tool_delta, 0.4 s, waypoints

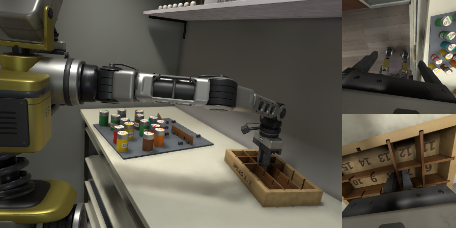R 366 406 853, -1 100 0, -18 0 98, 18. L -458 173 1035, 0 100 0, 99 0 14, 110. Base. Camera 444, 3 27 96, 100 -10 0

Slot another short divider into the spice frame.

R501499499500499500501 L500499499500500500500 B500500500
